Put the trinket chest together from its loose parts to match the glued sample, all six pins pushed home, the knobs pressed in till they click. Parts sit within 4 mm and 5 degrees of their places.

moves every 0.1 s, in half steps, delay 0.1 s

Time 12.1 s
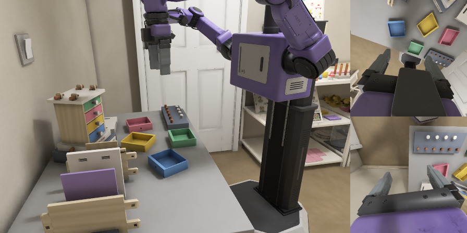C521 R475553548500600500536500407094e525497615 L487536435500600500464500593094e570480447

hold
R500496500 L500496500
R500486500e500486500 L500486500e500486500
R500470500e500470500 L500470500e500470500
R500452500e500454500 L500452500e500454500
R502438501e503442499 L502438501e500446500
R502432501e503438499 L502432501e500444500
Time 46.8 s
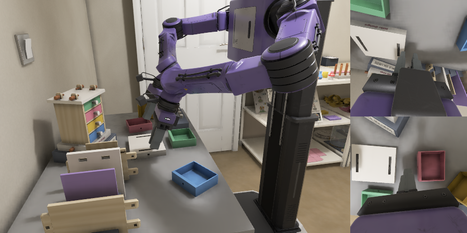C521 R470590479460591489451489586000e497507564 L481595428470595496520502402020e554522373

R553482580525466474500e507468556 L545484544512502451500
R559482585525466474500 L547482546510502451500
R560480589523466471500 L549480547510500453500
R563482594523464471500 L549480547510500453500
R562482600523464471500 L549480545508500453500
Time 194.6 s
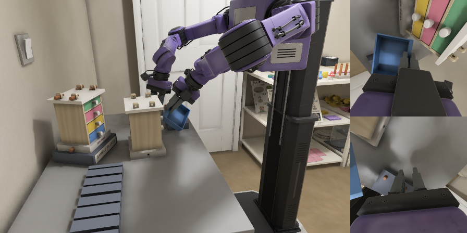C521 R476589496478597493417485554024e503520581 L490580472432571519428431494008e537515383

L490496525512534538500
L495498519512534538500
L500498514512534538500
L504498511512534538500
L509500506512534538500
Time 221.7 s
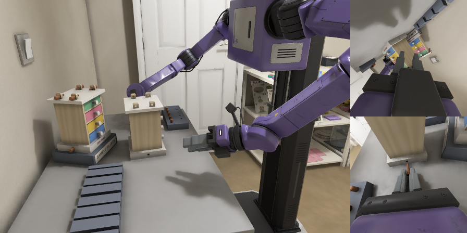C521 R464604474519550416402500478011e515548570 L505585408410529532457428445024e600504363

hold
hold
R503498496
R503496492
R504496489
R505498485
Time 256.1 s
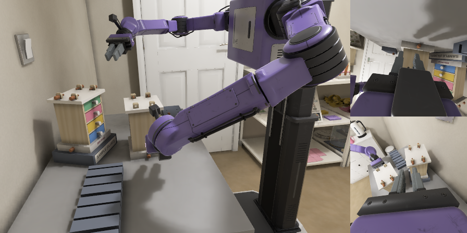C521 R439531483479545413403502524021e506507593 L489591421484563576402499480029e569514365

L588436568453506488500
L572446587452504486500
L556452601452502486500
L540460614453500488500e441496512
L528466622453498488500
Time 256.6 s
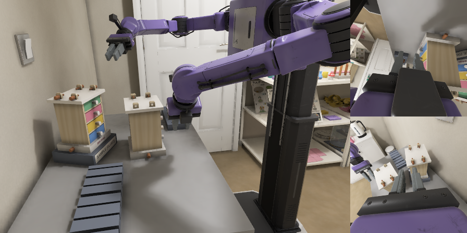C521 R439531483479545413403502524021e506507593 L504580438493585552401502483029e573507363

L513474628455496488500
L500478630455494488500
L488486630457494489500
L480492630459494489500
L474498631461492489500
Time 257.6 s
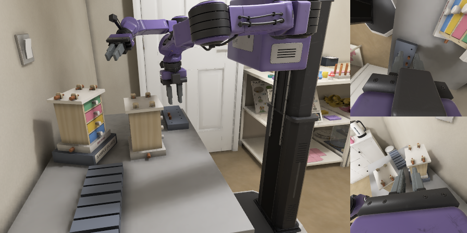C521 R439531483479545413403502524021e506507593 L496579489505600497404504471029e517503413

L465554589472490499500
L476558561480494501500
L486548532
L494532511
L498516502
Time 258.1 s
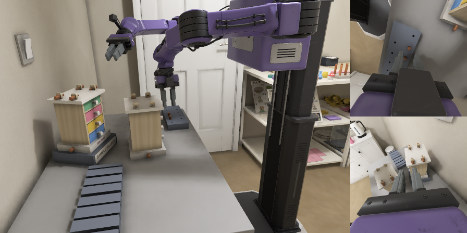C521 R439531483479545413403502524021e507507593 L491589502506598483406500467029e514507436

hold
hold
hold
L500500500
hold
L500500500500498500500
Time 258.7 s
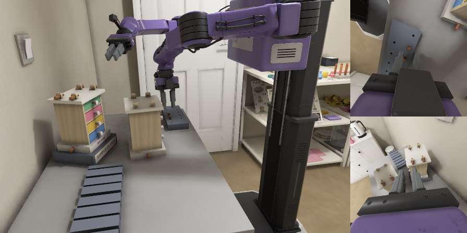C521 R439531483479545413403502524021e507507593 L491589502506598484406500467029e514508436

hold
hold
hold
L500518498
L501536496
L501554496
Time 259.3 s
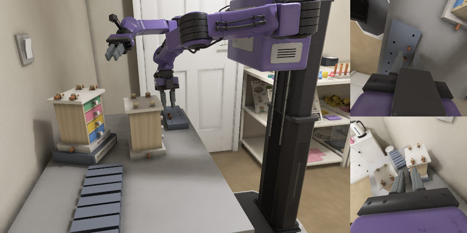C521 R439531483479545413403502524021e507507593 L491591501506598484406500466029e514509436

L501556496500500502497
L501544496500500502496
L500526498
L500512498502500500497
hold
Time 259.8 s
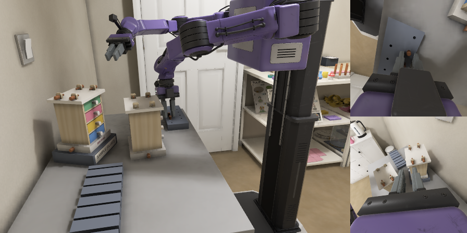C521 R439531483479545413403502524021e506507593 L491599501505598483406499466022e515513437

L500502500500500500497
L500500500500500500500
L500500500500500500497
hold
L500500500500500500497
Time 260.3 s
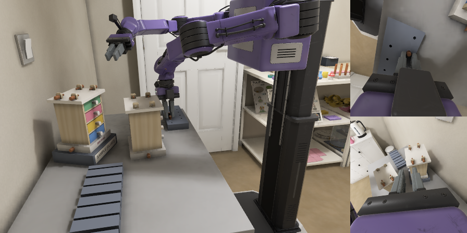C521 R439531483479545413403502524021e506507593 L491600501505599484406500466016e515514437

hold
L500500500500500500497
hold
hold
hold
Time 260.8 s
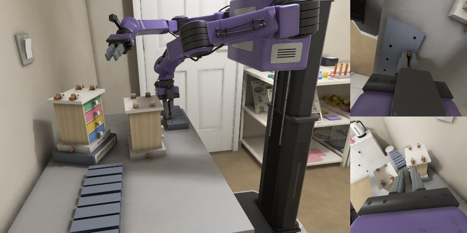C521 R439531483479545413403502524021e507507593 L491600501505599484406500466012e515514437

L500478500
L500454498e496480487
L501432492502500500500
L503424480506500501500
L510424453517500505500
L519428424529502509500
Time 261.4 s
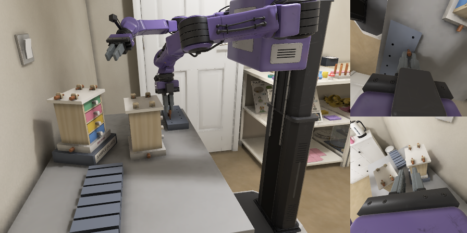C521 R439531483479544413403502524021e507507593 L491590499505599486406500466012e514508430

L529436401539502511500
L535442390545502512500
L537450387547502512500
L536456384546502514500
L533462380546502514500
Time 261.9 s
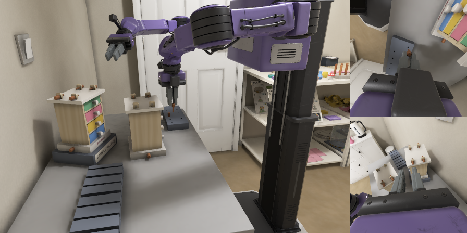C521 R439531483479545413403502524021e506507593 L496577480497599513405501468012e528506391

L527464377546502514500
L521468374545502512500
L515470373545504512500
L508472371545502512500
L500474370544502514500
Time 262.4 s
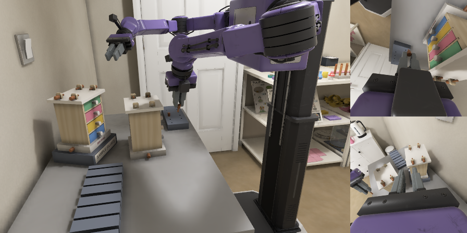C521 R439531483479545413403502524021e507507593 L501570455489589544405502470012e563507366

L489474370544502514500
L480476369544502514500
L469476373544504514500
L456478379546504514500
L443480393546504514500
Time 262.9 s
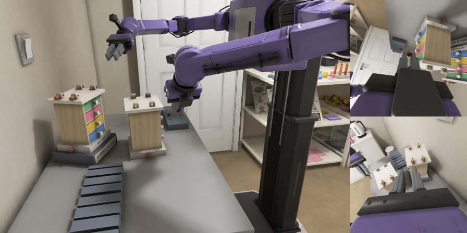C521 R439531483479545413403502524021e507507593 L498565429482570569404503473012e584505362

L430482409548504514500
L420482436548502516500
L413482461548502516500e420538515
L410484493546502516500
L412486520544502516500
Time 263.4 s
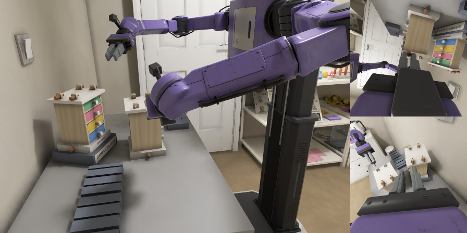C521 R439531483479545413403502524021e507507593 L483562413479542588403502476012e572510364

L422490544540502513500
L436492556533502510500
L459494550521500506500
L478496535
hold
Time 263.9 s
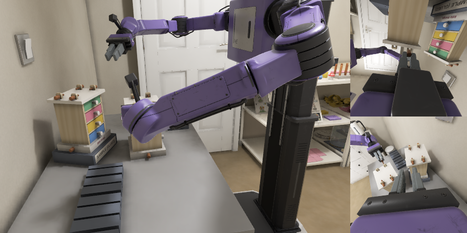C521 R439531483479545413403502524021e507507593 L470560421478518596403501478012e559517369

hold
hold
hold
hold
L500500502
L499500506
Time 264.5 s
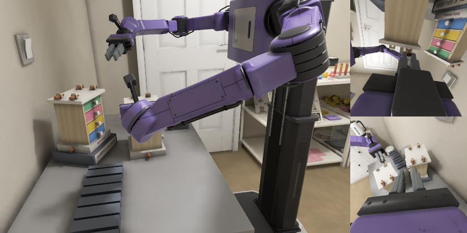C521 R439531483479545413403502524021e506507593 L469560423477517596403501477012e559517369

L496500510
L495500515
L495500519
L496500526
L495500528
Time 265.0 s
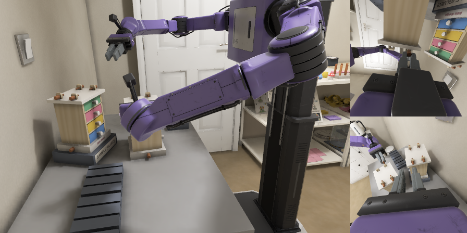C521 R439531483479545413403502524021e506507593 L468560425477518596403500477012e558518370

L495498530
L494500523
L495500517
hold
hold
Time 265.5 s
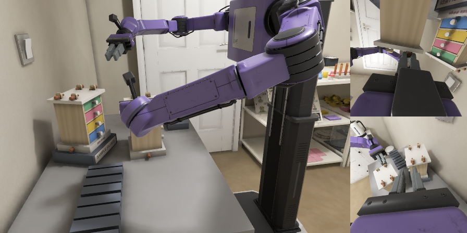C521 R439531483479545413403502524021e506507593 L467560430478517596403501477012e557518370

L500500500
hold
hold
L500500500500500500509
hold
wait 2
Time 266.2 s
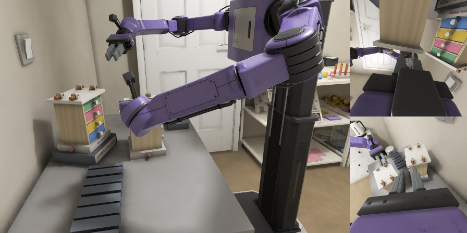C521 R439531483479545413403502524021e507507593 L467560430478517596403501477021e557518370

hold
hold
L508494475498500500500
L517488450494500501500
L531482436479500505500
L546480441466502507509
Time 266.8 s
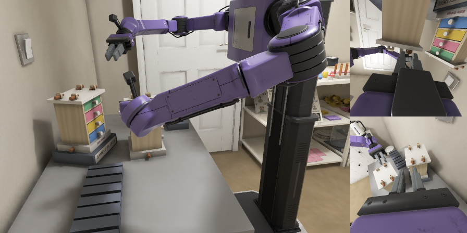C521 R439531483479545413403502524021e507507593 L469559424477521595403499477021e560516368

L558480457456502511500
L567482475454504510500
L573486500451504512500
L577490525451506512500
L576496553452508510500
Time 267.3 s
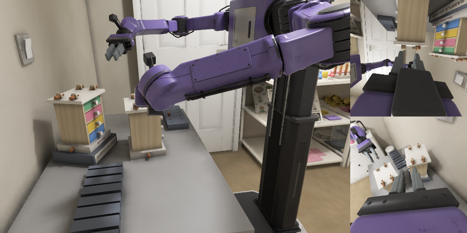C521 R439531483479545413403502524021e506507593 L482555420476548585403485481030e576507363

L570500577452510510500
L560504599452512508500
L552506614450514506500
L541510627451514504500
L533514631451514504500
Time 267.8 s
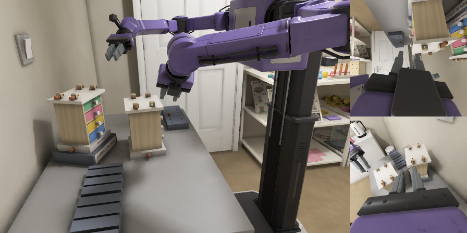C521 R439531483479545413403502524021e506507593 L495556439480573566403476496030e578504362

L524516634453514504500e382500527
L516518635453514502500e352496546
L510520635453514500500e332492569
L504524634453512500500
L498530633453512500500
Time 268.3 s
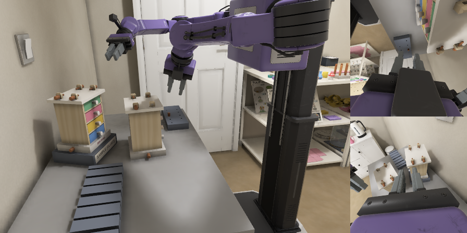C521 R439531483479545413403502524021e506507593 L498560466485590540404477514030e549503372

L494534633453512500500
L490540630452512498500
L487544628452512496500
L483554625454512496500
L480564620456512495500
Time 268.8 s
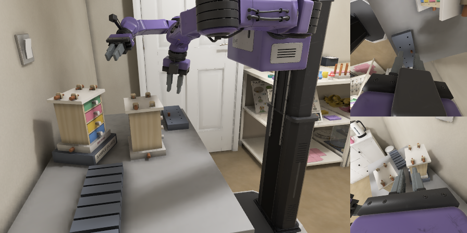C521 R439531483479545413403502524021e506507593 L496569492489599509405487528030e520497407

L477576612459510493500
L475586599463508492500
L479586574471504493500
L486580548481504495500
L492558523
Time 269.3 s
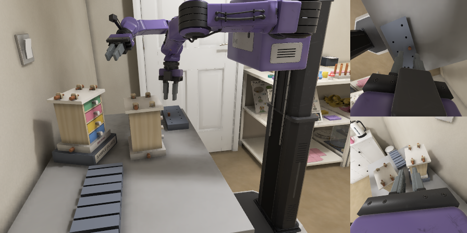C521 R439531483479544413403502524021e506507593 L491585510494599485406500534030e514502442

L497536508498502500500
hold
hold
hold
hold
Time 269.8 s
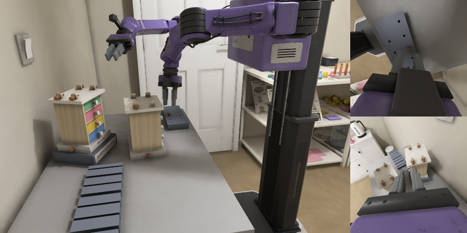C521 R439531483479545413403502524021e506507593 L491589511494598484406500535030e515505445

hold
hold
L500518498
L500538498
L501554496500502500500
L501556496500502500497
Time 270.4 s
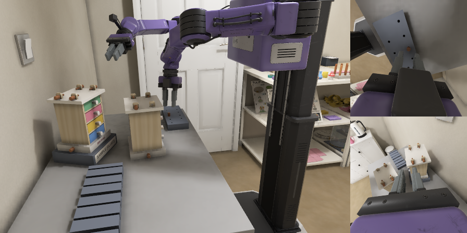C521 R439531483479545413403502524021e507507593 L491593511494598484406500535030e515508446

L499542496
L500528498500500500497
hold
L500506500500500500497
hold
